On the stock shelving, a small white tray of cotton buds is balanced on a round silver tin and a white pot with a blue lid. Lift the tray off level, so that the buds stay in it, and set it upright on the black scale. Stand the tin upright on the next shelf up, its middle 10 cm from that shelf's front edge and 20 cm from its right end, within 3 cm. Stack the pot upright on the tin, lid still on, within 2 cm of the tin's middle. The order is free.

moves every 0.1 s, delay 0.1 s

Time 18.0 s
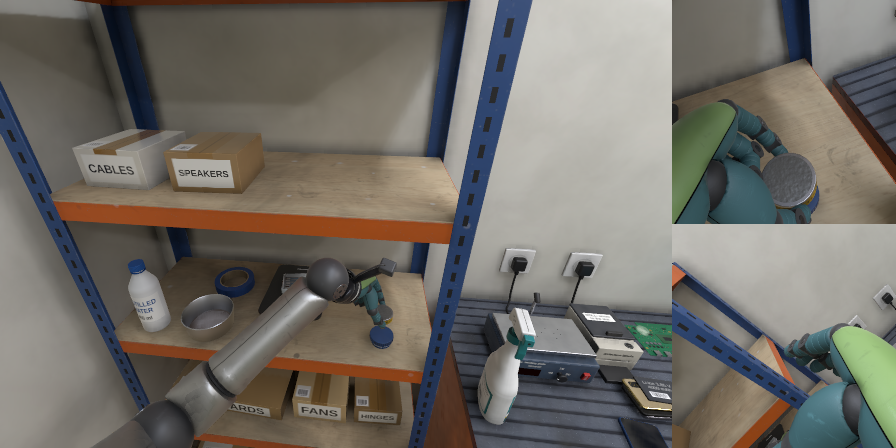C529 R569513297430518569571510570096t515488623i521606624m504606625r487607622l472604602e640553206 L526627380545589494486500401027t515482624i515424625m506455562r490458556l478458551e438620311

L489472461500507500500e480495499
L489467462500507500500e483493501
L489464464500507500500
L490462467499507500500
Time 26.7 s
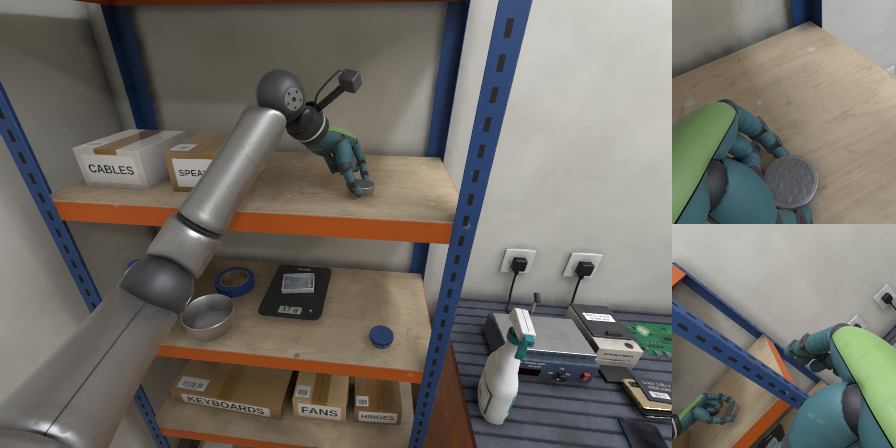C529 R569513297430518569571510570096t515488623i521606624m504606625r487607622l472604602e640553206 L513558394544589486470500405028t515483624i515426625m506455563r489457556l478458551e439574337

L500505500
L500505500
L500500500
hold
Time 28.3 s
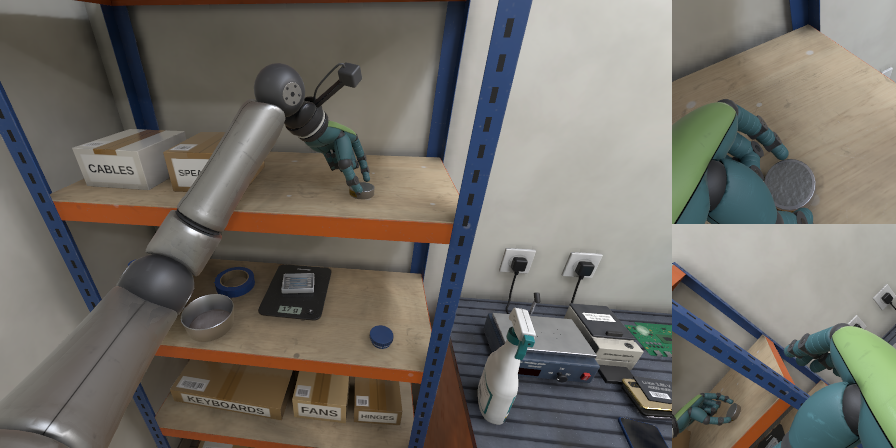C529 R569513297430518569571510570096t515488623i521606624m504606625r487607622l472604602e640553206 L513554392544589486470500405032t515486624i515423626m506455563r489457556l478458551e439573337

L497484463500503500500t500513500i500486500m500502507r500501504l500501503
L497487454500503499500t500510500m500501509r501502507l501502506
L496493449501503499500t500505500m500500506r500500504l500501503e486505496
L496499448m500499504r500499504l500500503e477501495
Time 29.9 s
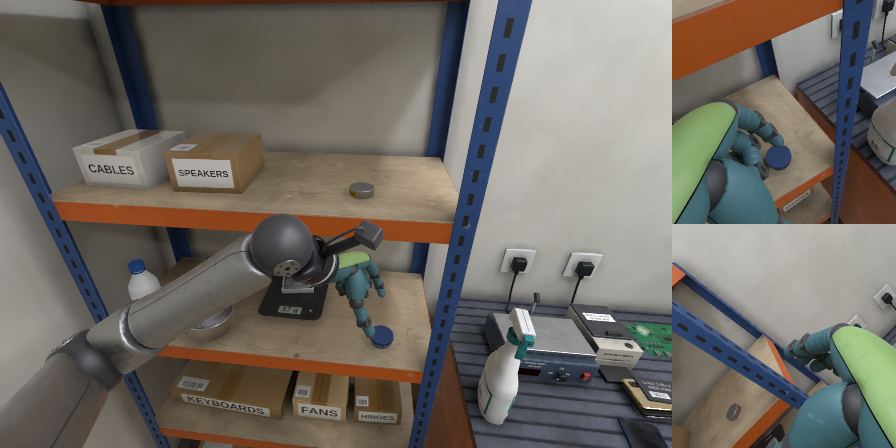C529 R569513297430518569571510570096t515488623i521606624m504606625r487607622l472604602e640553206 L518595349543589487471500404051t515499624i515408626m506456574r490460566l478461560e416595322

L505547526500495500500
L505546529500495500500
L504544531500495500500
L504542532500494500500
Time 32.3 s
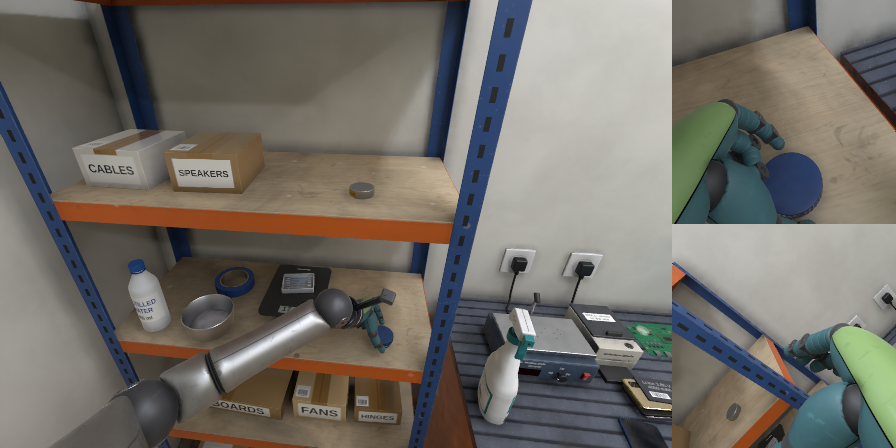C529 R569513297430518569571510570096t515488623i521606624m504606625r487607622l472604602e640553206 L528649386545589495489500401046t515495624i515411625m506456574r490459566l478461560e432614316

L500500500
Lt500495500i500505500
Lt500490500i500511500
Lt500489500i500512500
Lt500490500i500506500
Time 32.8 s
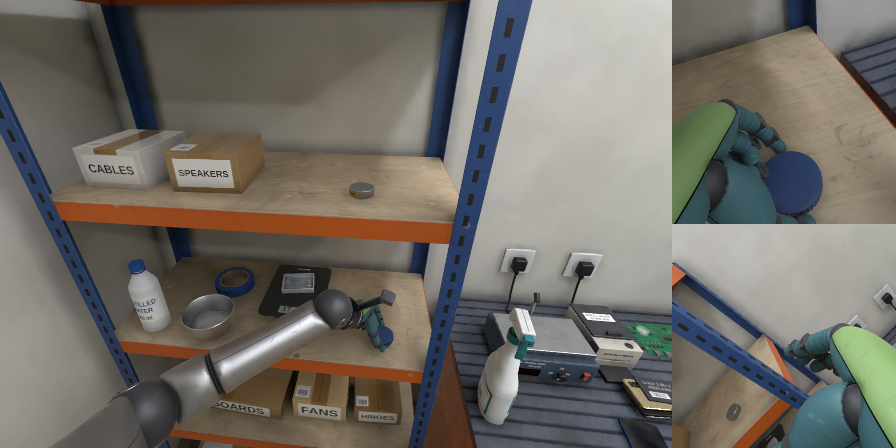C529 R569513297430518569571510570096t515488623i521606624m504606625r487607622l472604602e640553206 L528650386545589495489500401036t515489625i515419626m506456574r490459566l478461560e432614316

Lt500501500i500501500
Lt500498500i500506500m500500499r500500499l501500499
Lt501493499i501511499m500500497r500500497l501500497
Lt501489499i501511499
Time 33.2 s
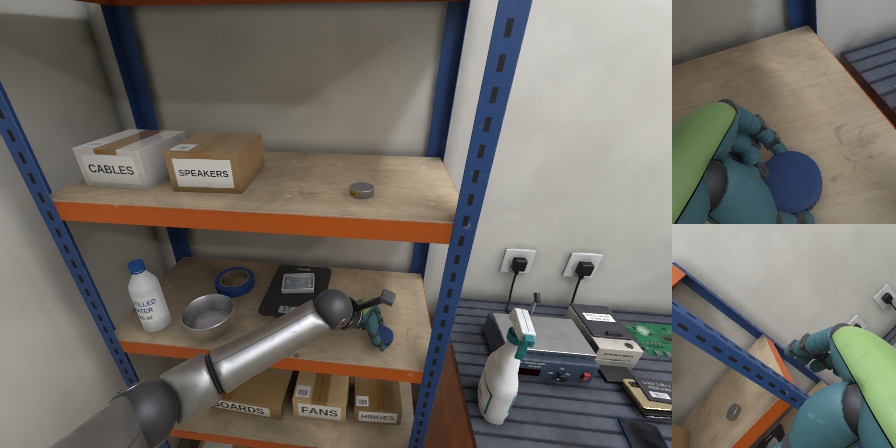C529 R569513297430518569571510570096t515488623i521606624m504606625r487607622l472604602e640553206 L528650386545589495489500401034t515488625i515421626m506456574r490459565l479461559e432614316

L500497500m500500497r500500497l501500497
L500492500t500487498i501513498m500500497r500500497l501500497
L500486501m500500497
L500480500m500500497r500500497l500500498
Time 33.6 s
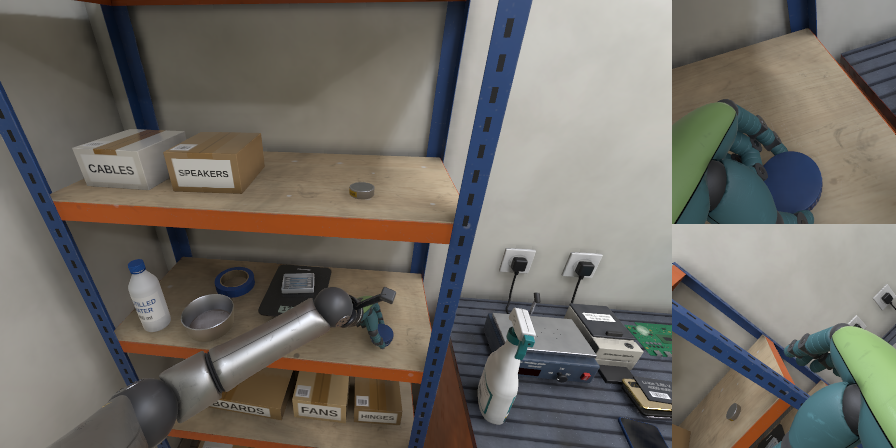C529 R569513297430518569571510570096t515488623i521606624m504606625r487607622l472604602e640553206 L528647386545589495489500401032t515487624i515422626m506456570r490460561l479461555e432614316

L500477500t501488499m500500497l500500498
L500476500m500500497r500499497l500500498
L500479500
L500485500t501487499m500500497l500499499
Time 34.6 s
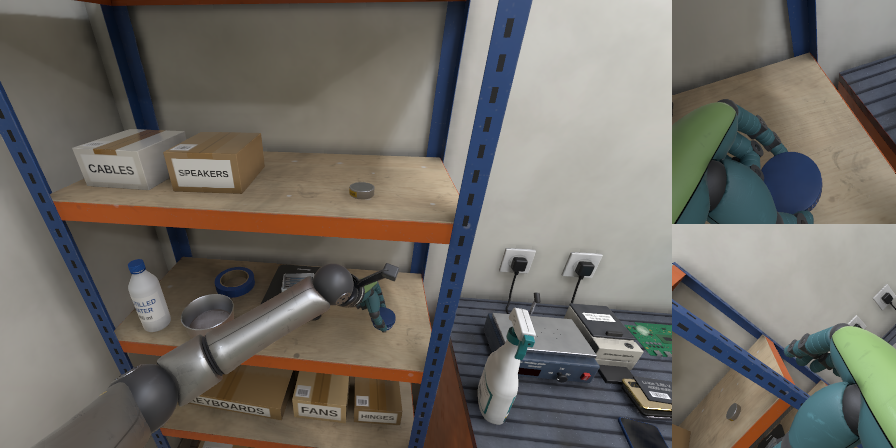C529 R569513297430518569571510570096t515488623i521606624m504606625r487607622l472604602e640553206 L528635386545589495489500401033t515487624i515423625m506455563r490457556l478459551e432610319

L498492491500501500500
L497484482500502500500e489495500
L495477474500502500500e485493501
L494471468500503500500
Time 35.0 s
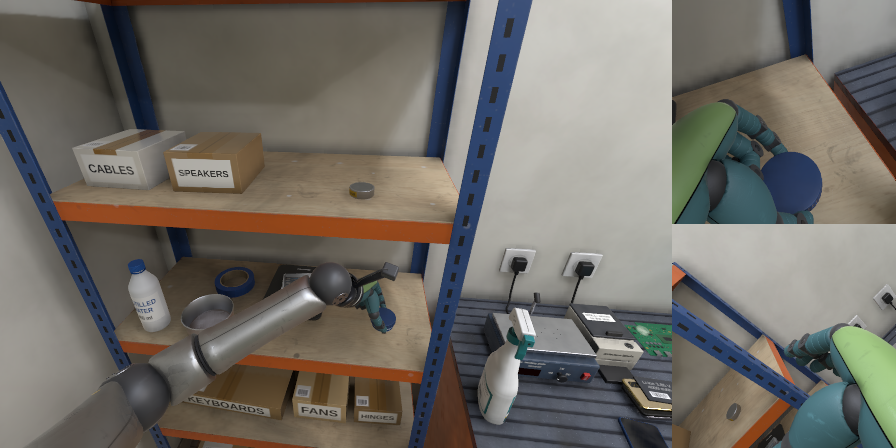C529 R569513297430518569571510570096t515488623i521606624m504606625r487607622l472604602e640553206 L527630380545589495488500401033t515487624i515423625m506455563r490457556l478459551e429609319

L493468464499503500500
L492465462499503500500
L492463462500503500500
L493462464500503501500
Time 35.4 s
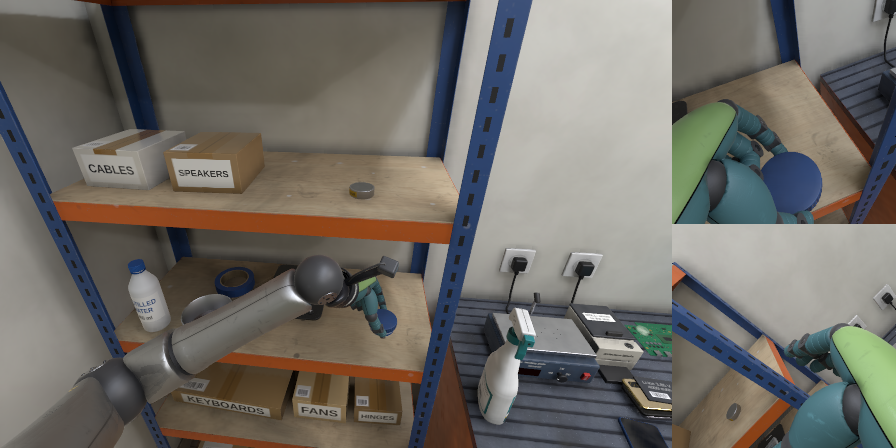C529 R569513297430518569571510570096t515488623i521606624m504606625r487607622l472604602e640553206 L524615364545589493484500401033t515487624i515423625m506455563r490457556l478459551e423606319

L493460466500504500500
L492457469500504500500
L492455474500503500500
L492452480500503500500e505478515
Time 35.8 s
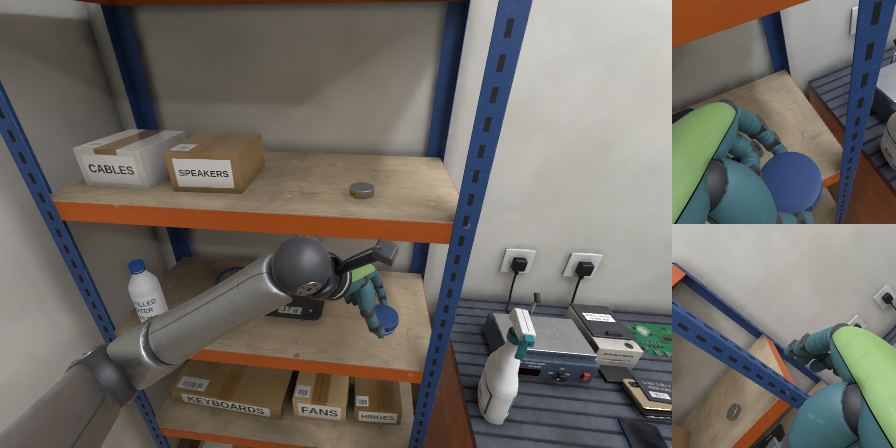C529 R569513297430518569571510570096t515488623i521606624m504606625r487607622l472604602e640553206 L520598350544589492479501402033t515487624i515423625m506455563r490457556l478459551e421601321

L493450486499503500500e508475516
L493447493
L494447499500502499500
L495448507500502499500e508465515
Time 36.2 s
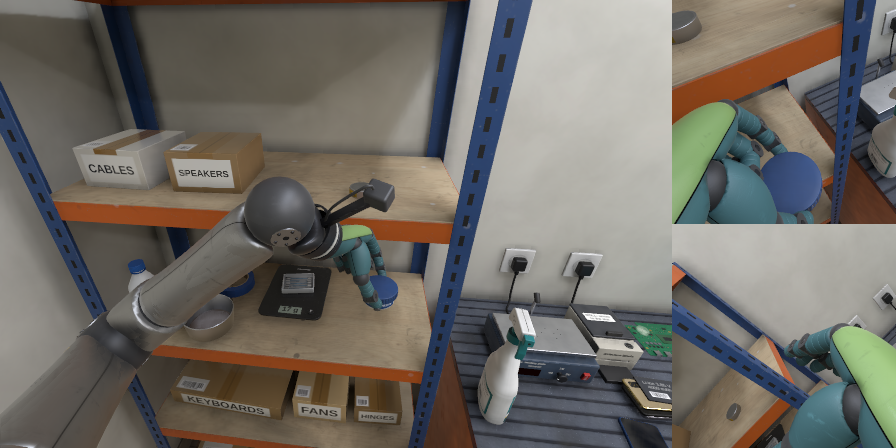C529 R569513297430518569571510570096t515488623i521606624m504606625r487607622l472604602e640553206 L517576345544589490477501403033t515487624i515423625m506455563r490457556l478459551e424591328

L495450515e503460514
L495453523e506465511
L496458530e504467508
L497466537e501469506
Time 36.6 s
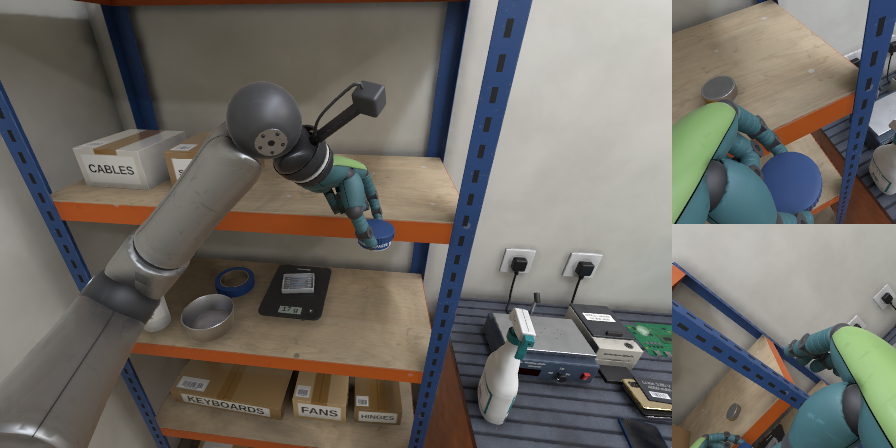C529 R569513297430518569571510570096t515488623i521606624m504606625r487607622l472604602e640553206 L515555353544589489475501403033t515487624i515423625m506455563r490457556l478459551e427575334

L497473544500498500500e504476504
L497483548500497500500
L498491551500496500500
L499498549500496500500
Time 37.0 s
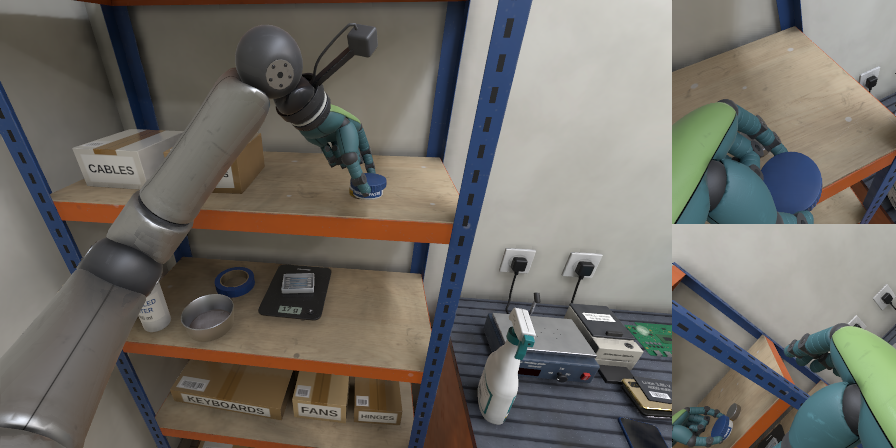C529 R569513297430518569571510570096t515488623i521606624m504606625r487607622l472604602e640553206 L514545372544589490478500403033t515487624i515423625m506455563r490457556l478459551e430565336

L500504544501497500500
L500508537501497500500
L500511528
L500512519501498500500
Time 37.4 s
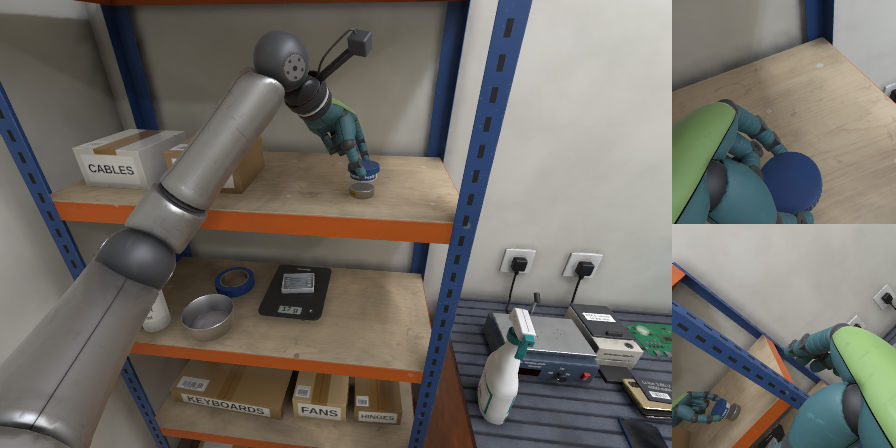C529 R569513297430518569571510570096t515488623i521606624m504606625r487607622l472604602e640553206 L513546390544589491482500402033t515487624i515423625m506455563r490457556l478459551e434563337

L500512510
L500509505
hold
L500501500
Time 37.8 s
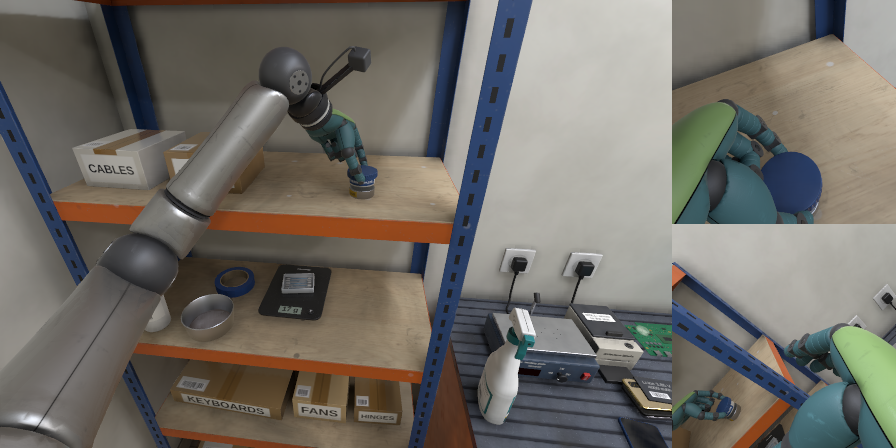C529 R569513297430518569571510570096t515488623i521606624m504606625r487607622l472604602e640553206 L513551394544589492483500401033t515487624i515423625m506455563r490457556l478459551e435565337

hold
hold
L500500500
L500502500
L500505500
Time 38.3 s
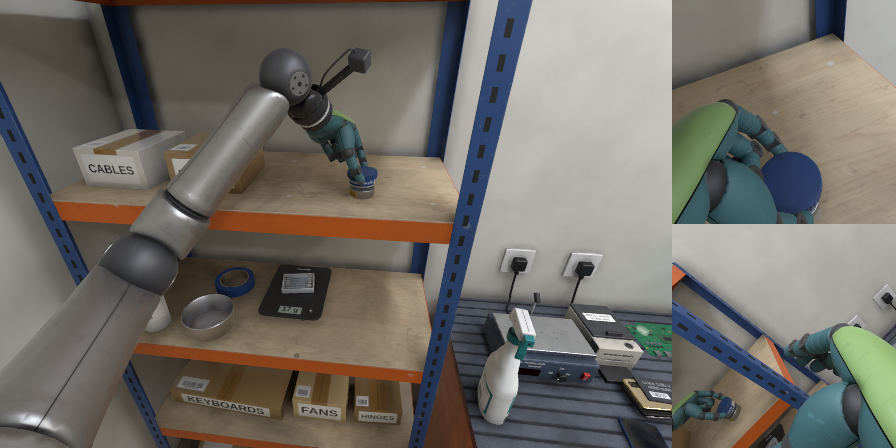C529 R569513297430518569571510570096t515488623i521606624m504606625r487607622l472604602e640553206 L513551394544589493483500401033t515487624i515423625m506455563r490457556l478459551e435565337

L500506500
L500505500
L500506500
L500500500
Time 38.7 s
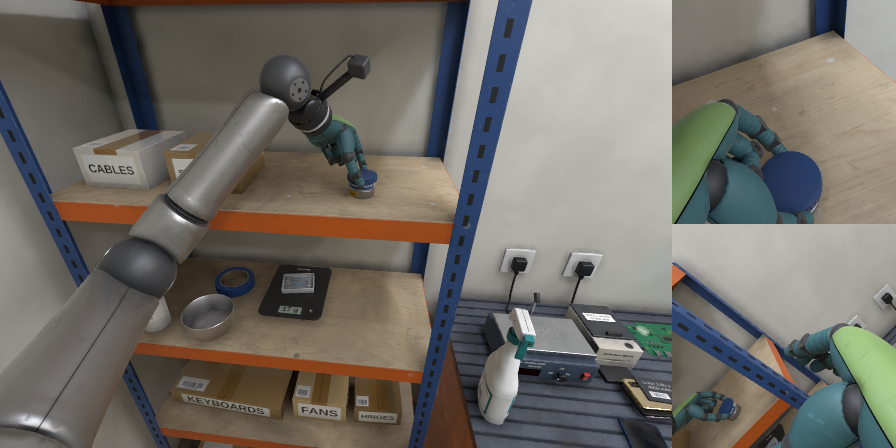C529 R569513297430518569571510570096t515488623i521606624m504606625r487607622l472604602e640553206 L513553394545589493483501401033t515487624i515423625m506455563r490457556l478459551e434566337

hold
L501500500
hold
hold
hold
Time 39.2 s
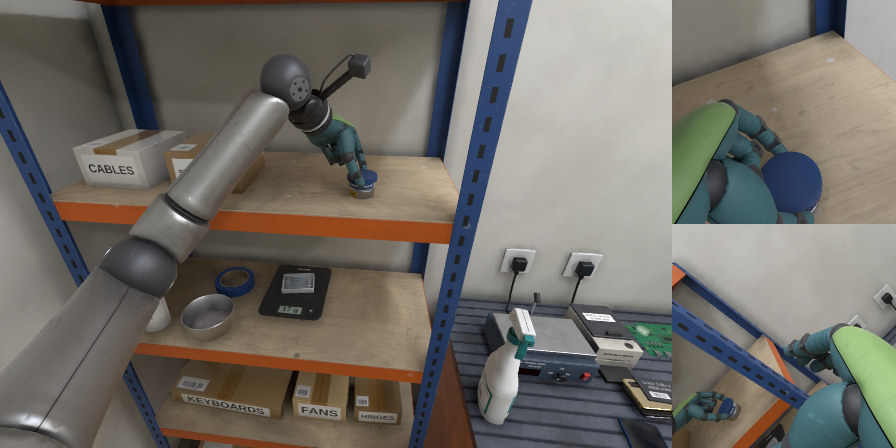C529 R569513297430518569571510570096t515488623i521606624m504606625r487607622l472604602e640553206 L513552394544589493483500401033t515487624i515423625m506455563r490457556l478459551e434566337

Lt501491499i501508499
L500499500t500497500i500502500
L500498500t500501500i500499500
L500497500t500502500i500499500
L500492499t500502500i500499500
L499487496501500500500t500502500i500498500
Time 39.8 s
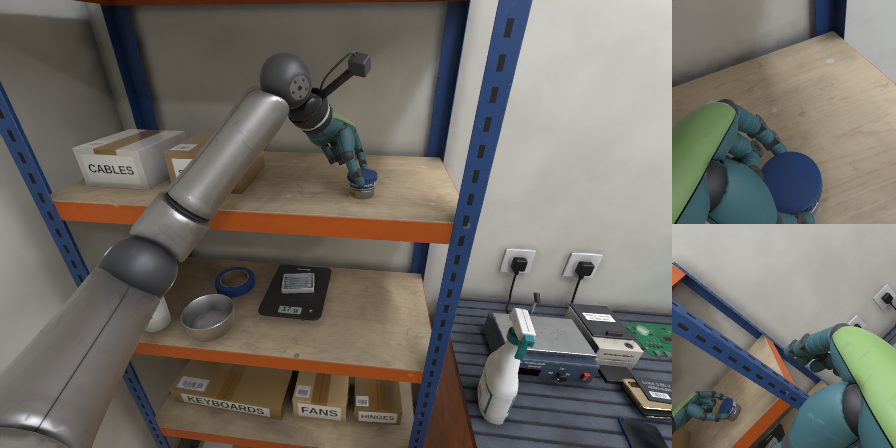C529 R569513297430518569571510570096t515488623i521606624m504606625r487607622l472604602e640553206 L513552394544589493483500401036t515489624i515421625m506455563r490457556l478459551e434566337

L497483490503500499500t500505500i500493500m500501502r500501502l500501501
L495481483505500498500t500510500i500488500m500502506r500502504l500501503
L492482472507500498500t500513500i500485500m500502507r500504505l501502507
L489486462508500498500t500509500m500501507r500502506
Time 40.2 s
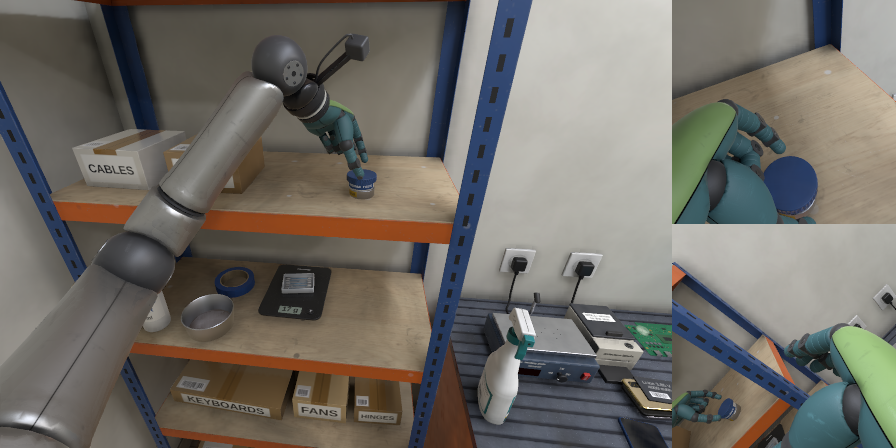C529 R569513297430518569571510570096t515488623i521606624m504606625r487607622l472604602e640553206 L512545390546589497483505402045t515494625i514413626m506456565r490458558l478460552e433564337

L487491457507500498500m500500506r500500504
L487494459505500498500r500499503l500500502
L490496464503500499500r500500502l500500502
L492498471r500500502
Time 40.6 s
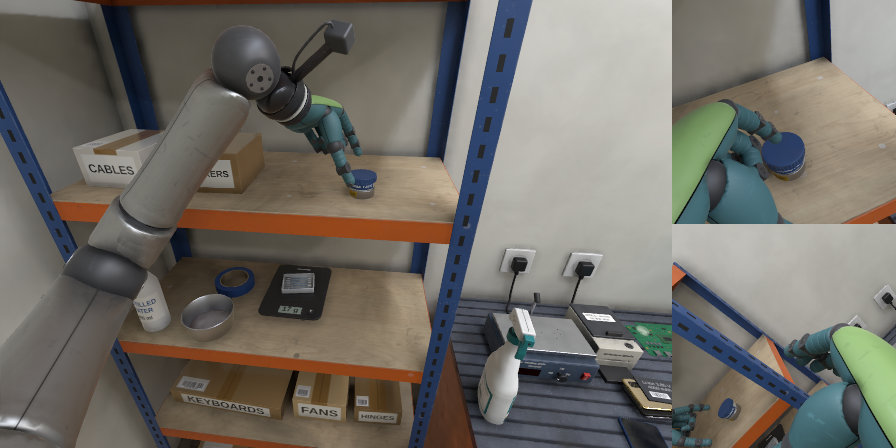C529 R569513297430518569571510570096t515488623i521606624m504606625r487607622l472604602e640553206 L507540373548587507484516403059t515504624i514403626m506457573r490459563l479461558e424566334

L494499479r500500502
L496500486
L498500493
hold
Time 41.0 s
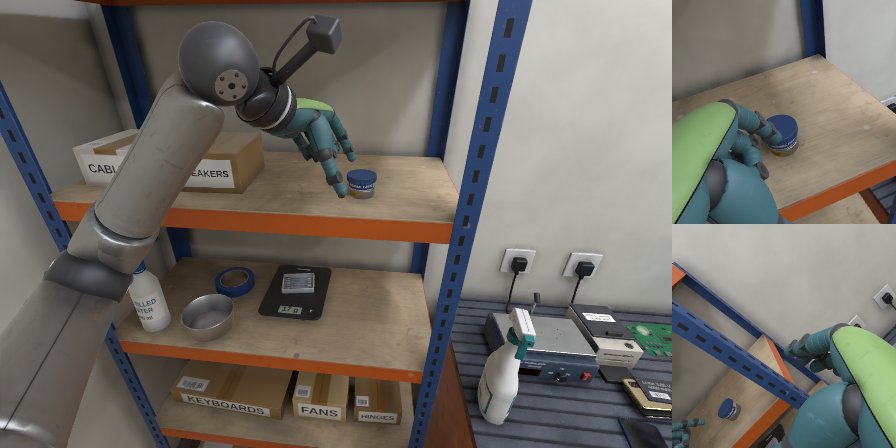C529 R569513297430518569571510570096t515488623i521606624m504606625r487607622l472604602e640553206 L505539363549587508484517403059t515504624i514403626m506457574r490460566l478461560e420566333

hold
hold
hold
hold
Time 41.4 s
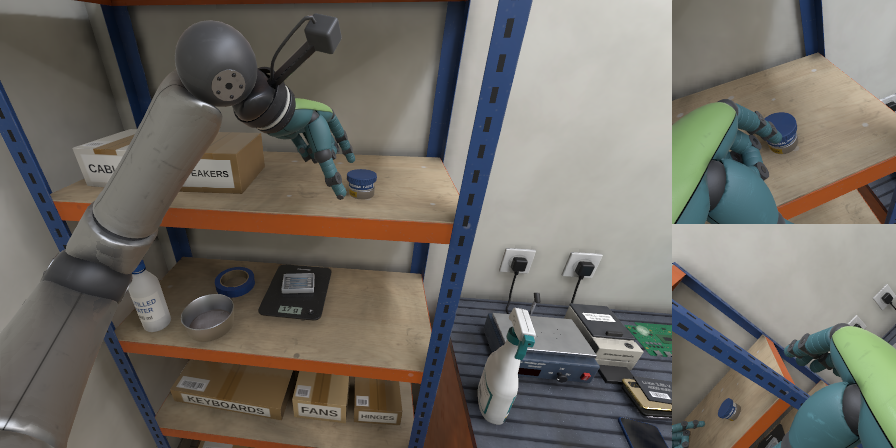C529 R569513297430518569571510570096t515488623i521606624m504606625r487607622l472604602e640553206 L504539363548587507484517403059t515504624i514403626m506457574r490460566l478461560e420566333

hold
hold
hold
hold
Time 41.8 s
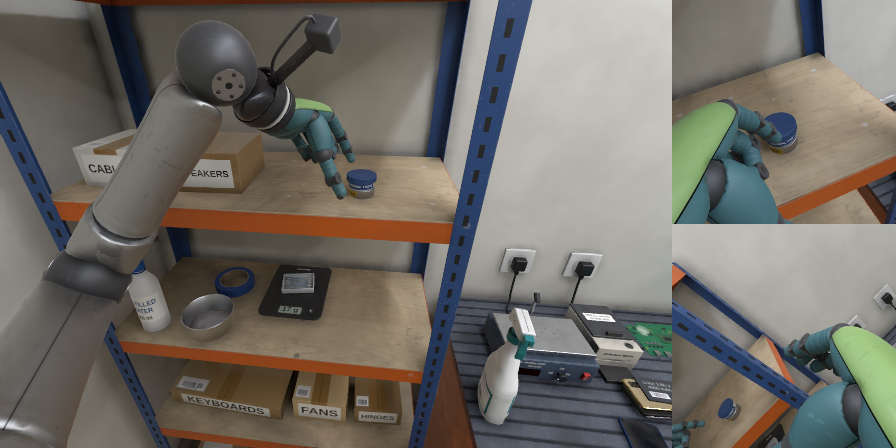C529 R569513297430518569571510570096t515488623i521606624m504606625r487607622l472604602e640553206 L504539363548587507484517403059t515504624i514403626m506457574r490460566l478461560e420566333

done
